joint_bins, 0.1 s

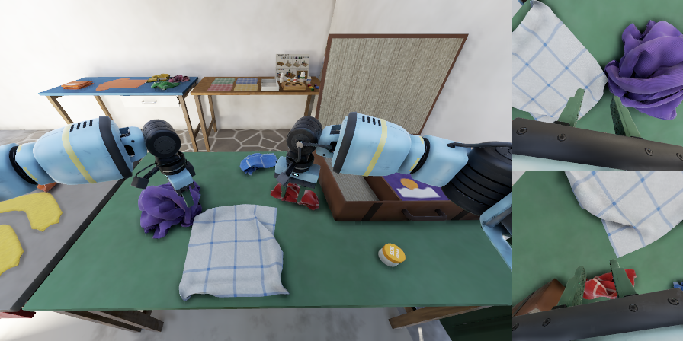R joints 111 27 -92 91 -89 87 -93, 516 -110 969, -1 1 -100, 38 93 0, 39. L joints 113 42 -96 98 91 -86 6, 510 215 965, -1 0 -100, 76 65 -1, 42. Torso joints 453. Base. Head 0 41. Camera 170 0 1376, 75 0 -66, 0 -100 0

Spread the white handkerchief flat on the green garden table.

126 125 128 123 127 127 140 90 126 124 128 123 127 129 120 91 128 128 128 128 128 128
